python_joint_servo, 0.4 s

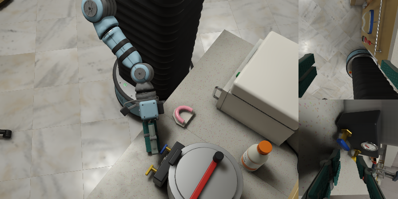R joints -2 36 70 -20 -31 -19, 414 -579 41, 62 -58 -52, 39 -35 85, 32. L joints 63 0 43 0 -106 0, 552 212 199, 0 0 -100, 0 -100 0, 120. Torso joints 487. Camera 588 -839 950, -28 37 -88, 80 60 0
right.servo_j([-0.040, 0.623, 1.230, -0.356, -0.546, -0.325])
right.gripper.move(0.032)
left.servo_j([1.108, 0.000, 0.745, -0.001, -1.852, 0.000])
left.gripper.move(0.120)
torso.move(0.487)

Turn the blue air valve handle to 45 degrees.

right.servo_j([0.023, 0.627, 1.142, -0.321, -0.498, -0.374])
left.servo_j([1.108, 0.000, 0.743, 0.000, -1.851, 0.000])
